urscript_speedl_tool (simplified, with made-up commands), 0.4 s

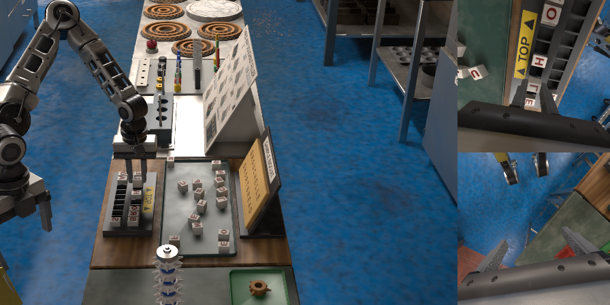R -385 790 1002, 0 100 0, 62 0 78, 110. L -232 967 1501, 0 100 0, -100 0 -4, 25. Base. Camera 1020, 1 51 86, 100 -2 0

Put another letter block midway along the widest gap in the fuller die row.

right: speedl(in_tool([0.000, 0.000, 0.000, 0.00, 0.00, 0.00]), a=5)
right: rq_move(0)
left: speedl(in_tool([-0.001, 0.000, 0.035, 0.00, 0.00, 0.01]), a=5)
left: rq_move(255)
set_base([0.000, 0.000, 0.000])
